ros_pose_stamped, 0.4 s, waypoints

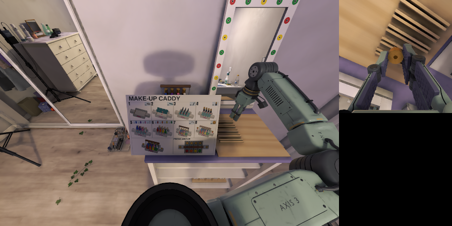R 673 -362 116, 0 0 -100, -49 87 0, 24. Base. Camera 238 0 553, 72 0 -70, 1 -100 0
pose: {position: {x: 0.6733, y: -0.3623, z: 0.1159}, orientation: {x: 0.253, y: -0.968, z: 0.001, w: 0.000}}
gripper: {position: 0.0244}
base: {forward: 0.0000, left: 0.0000, turn_left: 0.000}

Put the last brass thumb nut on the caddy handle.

pose: {position: {x: 0.7465, y: -0.2278, z: 0.1375}, orientation: {x: 0.468, y: -0.884, z: 0.000, w: 0.000}}
gripper: {position: 0.0165}
base: {forward: -0.0001, left: 0.0000, turn_left: 0.000}
